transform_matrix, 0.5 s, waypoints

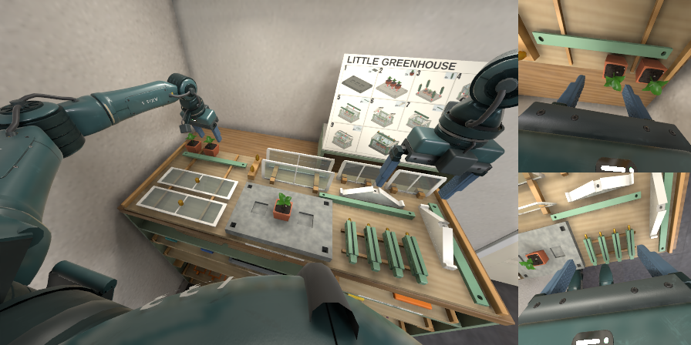R 437 -216 210, 1 0 -100, 0 -100 0, 110. L 622 361 114, 31 -5 -95, 14 99 -1, 68. Base. Camera 108 22 493, 69 20 -70, 27 -96 0
right matrix: 1.000 -0.001 0.010 0.437 -0.001 -1.000 0.003 -0.216 0.010 -0.003 -1.000 0.210; gripper: 0.110
left matrix: -0.940 0.139 0.313 0.622 0.129 0.990 -0.052 0.361 -0.317 -0.008 -0.948 0.114; gripper: 0.068
base: 0.000 0.000 0.000

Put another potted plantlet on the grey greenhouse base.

right matrix: 1.000 -0.001 0.010 0.437 -0.001 -1.000 0.004 -0.216 0.010 -0.004 -1.000 0.209
left matrix: -0.940 0.062 0.337 0.634 0.057 0.998 -0.024 0.378 -0.337 -0.003 -0.941 0.108
